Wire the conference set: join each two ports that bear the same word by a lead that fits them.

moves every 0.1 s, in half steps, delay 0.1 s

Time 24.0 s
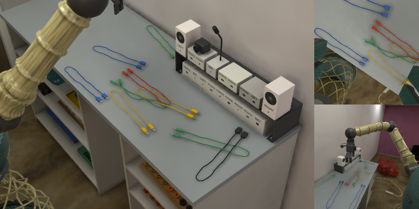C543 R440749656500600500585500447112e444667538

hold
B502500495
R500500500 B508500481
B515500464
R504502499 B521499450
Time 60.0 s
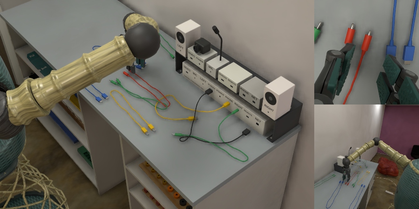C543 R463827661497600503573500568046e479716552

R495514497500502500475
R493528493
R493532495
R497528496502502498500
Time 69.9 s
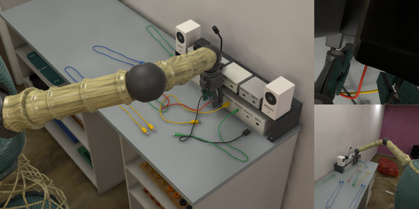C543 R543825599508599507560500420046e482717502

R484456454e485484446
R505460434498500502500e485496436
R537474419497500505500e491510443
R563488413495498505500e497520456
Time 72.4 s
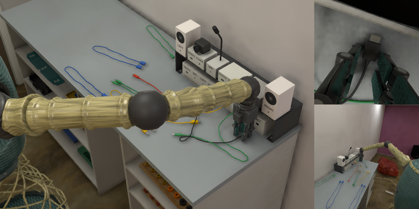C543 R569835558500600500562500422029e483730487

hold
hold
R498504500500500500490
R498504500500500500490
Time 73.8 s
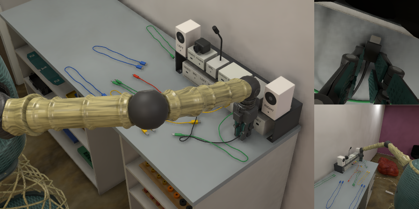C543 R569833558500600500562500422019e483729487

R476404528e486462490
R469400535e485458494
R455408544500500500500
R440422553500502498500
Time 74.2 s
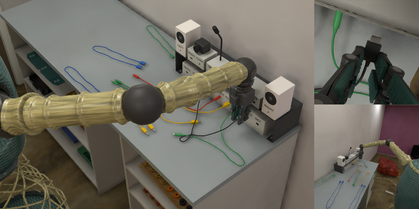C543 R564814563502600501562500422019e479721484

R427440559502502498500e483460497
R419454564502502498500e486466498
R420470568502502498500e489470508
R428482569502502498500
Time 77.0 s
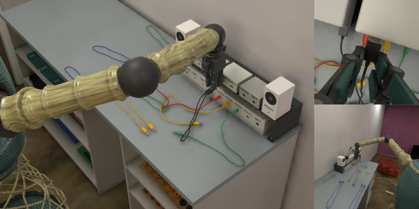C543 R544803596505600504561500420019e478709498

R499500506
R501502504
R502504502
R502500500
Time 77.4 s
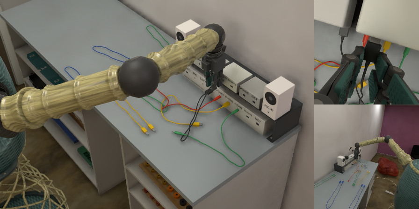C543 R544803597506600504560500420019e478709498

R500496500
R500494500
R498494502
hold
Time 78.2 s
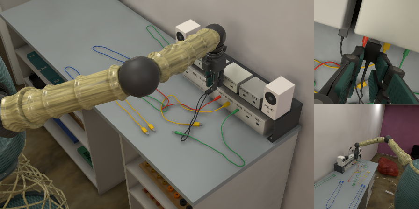C543 R544803597505600504561500420019e478709499

R512496510
R514496514
R517498515
R512498512
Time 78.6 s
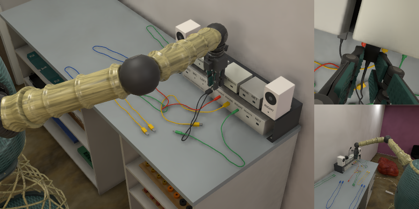C543 R545803598504600503561500420019e478709501

hold
R507498507
R503498506
R503498504
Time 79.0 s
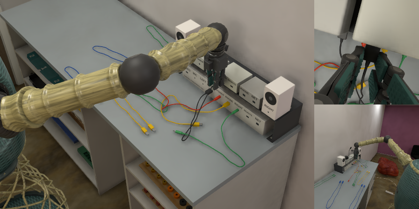C543 R545803598504600503561500420019e478709502

hold
hold
R503498506502500498527
hold
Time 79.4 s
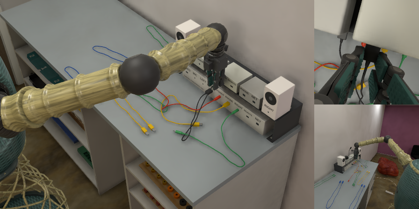C543 R545803598505600503561500420019e478709501

hold
hold
R493490497e500502488
R487476492
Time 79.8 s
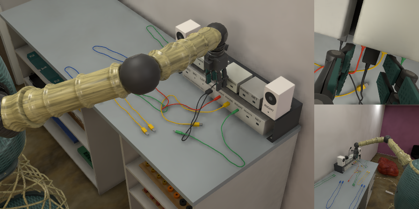C543 R546803598505600504561500420046e478709501

R478466477500490500500
R470462456500474500500
R465468445500456500500
R463482447498440500500e487520423
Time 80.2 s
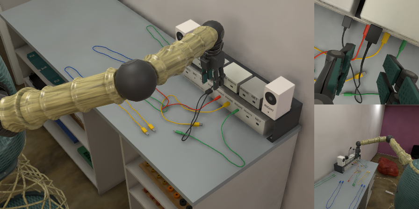C543 R541796592505600505571500429046e476707493

R462496456498430500500
R463502459498428500500
R463500461498428500500
R462498464498428500500e491530447
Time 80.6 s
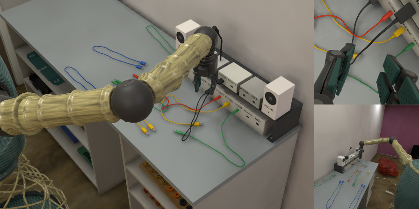C543 R533795582503600506596499474046e473712477

R462500464498426500500e494536448
R464504463498426502500
R464506463498428500500
R464510463498428500500
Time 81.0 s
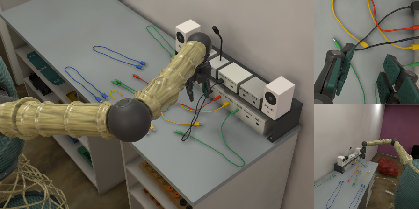C543 R525795574499600506596499528046e471718466

R464520465498428500500e492536461
R466534465498428500500e494542463
R470556468498432500500
R476584478498442500500
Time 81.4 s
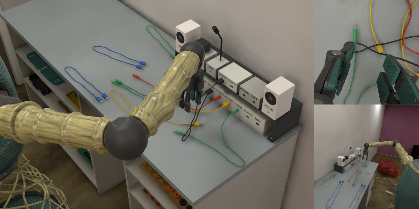C543 R517801566497600504567499574046e469726456

R484600488498458500500
R493600495500474500500e511530506
R498582498500486500500e511524508
R498556500500492500500
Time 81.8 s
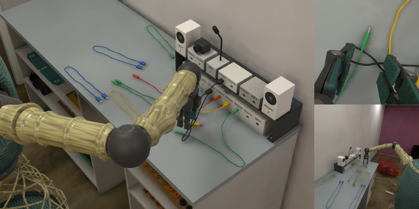C543 R514822563496600502544500590046e470733455

R498528502
R498510500
hold
hold
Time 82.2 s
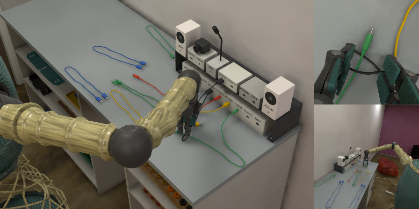C543 R514828563496600502542500591046e471734457

hold
R485504507500504498474
R469510509499508494500
R459516511497510494500
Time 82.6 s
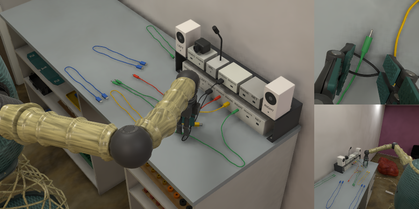C543 R512829564497600502544500590041e471734456

R457520511497512494500
R471526509
R488526504
R504518497500500500500
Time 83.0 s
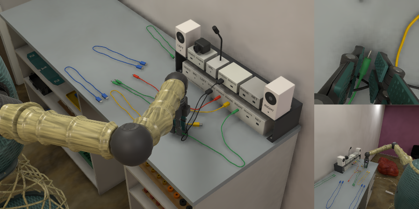C543 R506834566500600500549499587020e472734458

R513510494
R518504489
R520500489e499514494
R522500488e499514494
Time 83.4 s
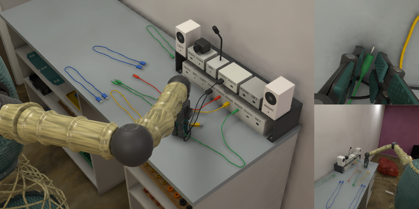C543 R509836564500600501549499587020e472734458

R520500489500500502500e496504490
R515500491503500504500
R509502494505500505500
R506502497503500506500
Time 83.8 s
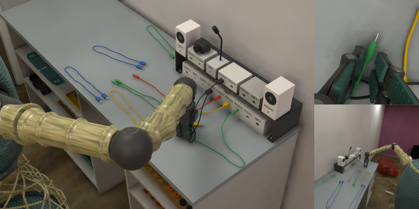C543 R512835562498600502549499587020e471736456

hold
hold
hold
R500504500500500500480
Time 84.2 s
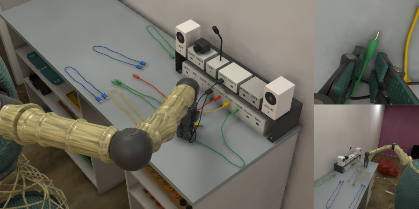C543 R513835561496600502549500587020e471737456

hold
hold
R500502502
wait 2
R500484502
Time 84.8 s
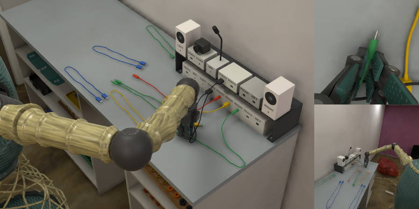C543 R513835561496600502549500587010e471737456

R502462502502502500500
R510430498500508500500
R519406495500514500500e487488484
R527390491500520500500e488486486
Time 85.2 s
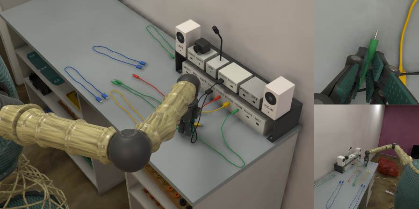C543 R514828561496600503552499586010e470735454

R535388488500528500500e488478490
R550394484500542502500e491474497
R563410477500558502500e494478501
R572436472500568502500e496484503
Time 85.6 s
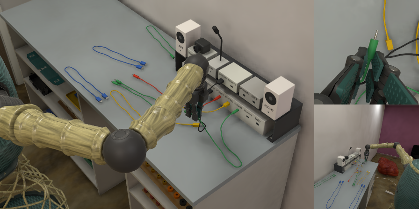C543 R522804558496600505569499572010e467731451

R574464470500572502500e499488504
R574484470502574500500e501492506
R572494470502574500500e503494508
R572498470502574500500e504494510
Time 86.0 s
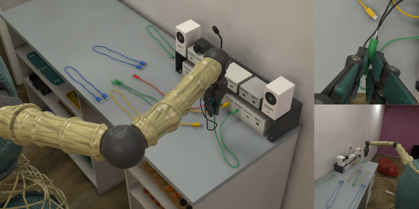C543 R539795552498600508596500526010e467729452

R572500470502574498500e506492513
R572502472502574498500e507492515
R570502472502572498500e509490521
R567506479500566498500e513490528
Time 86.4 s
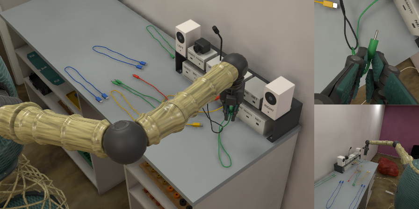C543 R555795545502600509596501471010e468727455

R565510487500562498500
R563520500502556498500
R558524509502548498500
R545524515499534496500
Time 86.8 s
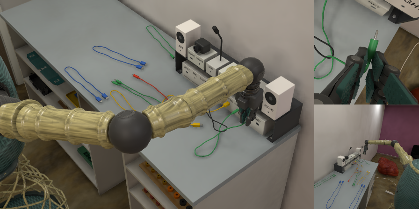C543 R569798541506599508572501430010e472725463

R527522518499520496500
R510512513500508498500
hold
hold
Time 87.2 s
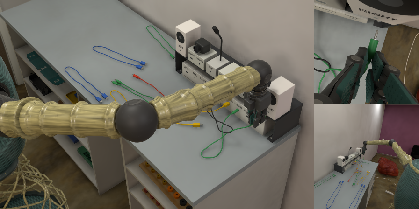C543 R577803543509599506558500419010e475723471

hold
R499502504
R500502510
R500500512
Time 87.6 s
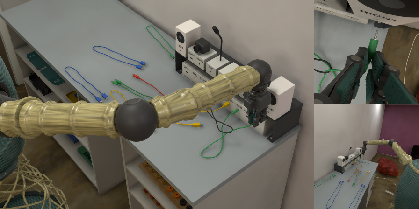C543 R576803544509599507558500419010e475724471

R502498512
R502498510
R503498508
R505498507
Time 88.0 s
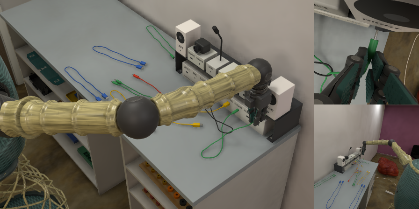C543 R577803546509599507558500419010e476723473

R507498507
R507500505
hold
hold
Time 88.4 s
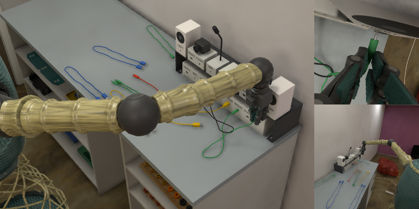C543 R579803547509599506558500419010e477723475

hold
R501496506
R508496509
R510496511e506506511
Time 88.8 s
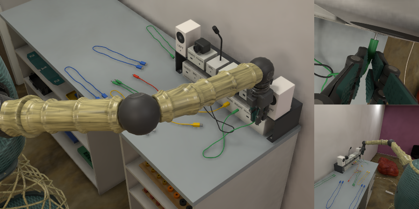C543 R579803548509599506558500419010e477723476

R512496512502500500500
R512496512
R514496514
R512496512
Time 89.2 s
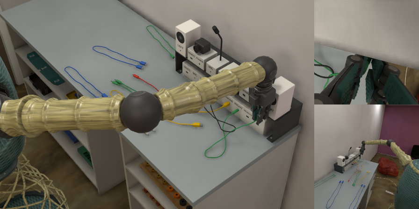C543 R581803549507600506558501419010e479724479

hold
R505498505
R500498502
hold
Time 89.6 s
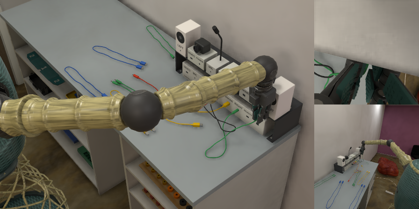C543 R581803549507600506558501419010e479724480

hold
R501496506502500498536
hold
hold
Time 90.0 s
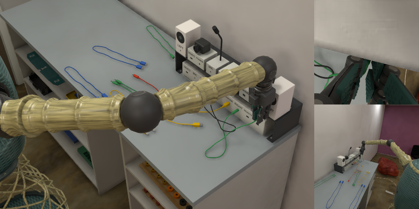C543 R581803549508599507558501419015e478724479

hold
hold
hold
R498496498
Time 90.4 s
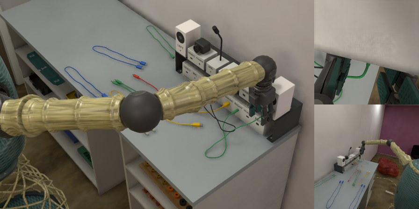C543 R581803549509599507558501419046e478724479

R489484494
R476468490500502500500
R449460496500510500500
R422460509498518500500e471480448
